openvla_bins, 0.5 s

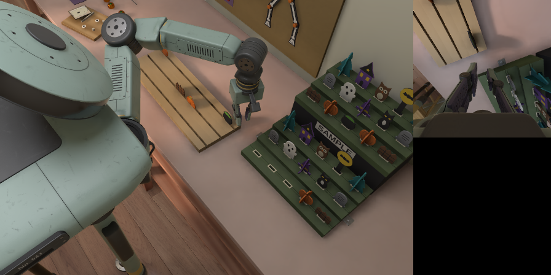R 110 -66 1113, 0 56 83, 97 -20 14, 20. Base. Camera 1800, 1 -56 -83

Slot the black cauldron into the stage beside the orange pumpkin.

99 108 166 127 91 72 42 128 128 128
